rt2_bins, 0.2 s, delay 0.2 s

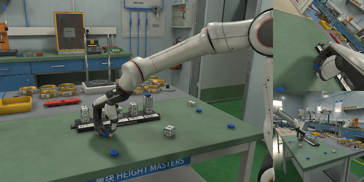R 560 332 801, -1 0 -100, 87 49 -1, 17, tips 22 48 175, 34 87 178, 9 87 177, -14 58 81, -31 59 73. Base. Camera -243 532 1219, 89 -36 -29, -38 -93 1

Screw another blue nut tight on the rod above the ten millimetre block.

0 129 128 135 128 128 128 250 128 128 128 128 128 128 128 128 128 128 129 127 128 128 128 128 128 128
